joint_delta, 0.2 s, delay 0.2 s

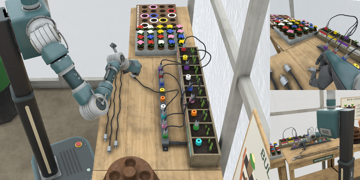R joints 20 38 -50 114 16 -59 70, 479 -29 46, 2 39 -92, 100 -6 0, 14, tips 17 27 107, 17 68 108, 6 44 75, -10 40 66, -21 40 60. Torso joints 763. Base. Camera -40 -1353 1192, 28 69 -67, 92 -40 -3

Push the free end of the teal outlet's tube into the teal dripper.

R562530444410657635322499t500500500m500500500r500500500l500500500 B500500500
